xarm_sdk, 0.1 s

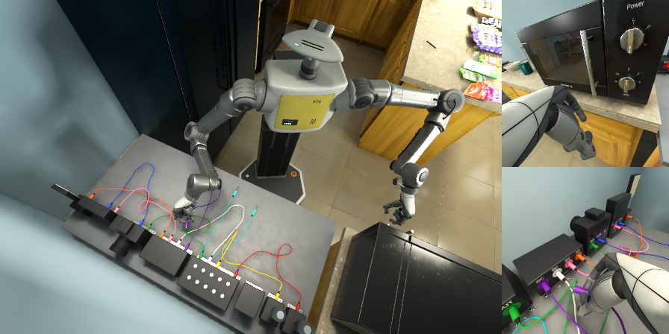R 471 -523 99, 51 18 -84, -7 -97 -25, 0, tips 18 42 122, 19 64 122, 7 48 68, -11 47 60. L 513 402 162, 10 -36 -93, -97 -26 0, 10, tips 17 -32 123, 18 -70 124, 7 -47 81, -11 -43 71. Base. Camera 795 -294 1229, -47 7 -88, 7 100 4
right.set_servo_cartesian([470.7, -523.4, 99.4, -163.4, -28.8, -12.5])
right.set_gripper_position(0)
right.move_thumb(18.3, 42.2, 121.7)
right.move_index(18.8, 63.9, 122.4)
right.move_middle(6.8, 48.4, 67.5)
right.move_ring(-10.9, 46.9, 60.1)
left.set_servo_cartesian([513.3, 402.4, 162.0, -179.9, -22.1, -74.9])
left.set_gripper_position(85)
left.move_thumb(16.5, -31.6, 122.5)
left.move_index(17.8, -69.8, 123.8)
left.move_middle(6.9, -46.5, 80.6)
left.move_ring(-10.6, -43.3, 71.2)
base.move(0.0, 0.0, 0.0)

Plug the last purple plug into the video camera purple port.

right.set_servo_cartesian([451.4, -580.7, 97.0, -162.1, -28.8, -20.1])
right.move_thumb(22.6, 77.1, 98.1)
right.move_index(28.3, 27.0, 94.4)
right.move_middle(6.8, 48.5, 67.5)
right.move_ring(-10.9, 47.0, 60.2)
left.set_servo_cartesian([513.3, 402.4, 162.0, -180.0, -22.0, -74.9])
left.set_gripper_position(88)
left.move_thumb(16.6, -31.4, 122.5)
left.move_index(17.4, -69.8, 123.7)
left.move_middle(6.9, -46.6, 80.7)
left.move_ring(-10.5, -43.3, 71.3)
